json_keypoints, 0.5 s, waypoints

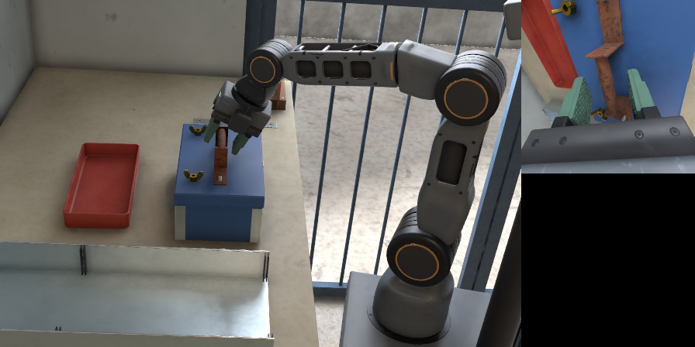R 452 -91 968, 43 -8 -90, -89 -18 -41, 46. Base. Camera 212 1094 1648, 12 -84 -53, -98 -18 6
{"arm": {"points": [400.5, -81.6, 1075.6, 481.5, -84.9, 981.1, 422.2, -96.9, 953.9]}, "base": [0.0, 0.0, 0.000]}

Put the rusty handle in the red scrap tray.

{"arm": {"points": [404.3, -82.2, 1066.9, 465.3, -89.5, 963.2, 446.5, -93.3, 954.6]}}
